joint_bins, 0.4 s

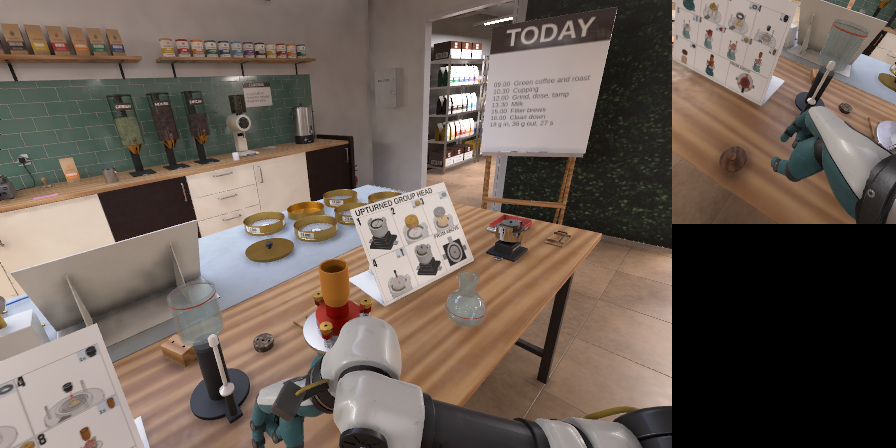R joints 21 14 87 9 -65 43, 587 -324 926, 23 33 -92, 82 -58 0, 16, tips 15 25 124, 15 69 125, 7 43 74, -10 40 66, -21 39 59. Torso joints 430. Base. Camera 438 -60 1380, 11 -92 -37, -99 -9 -7

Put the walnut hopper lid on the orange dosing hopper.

117 109 109 123 181 156 45 128 128 128 128 128 128 128 128 128 128 128 128 128 128 128 128 128 128 128
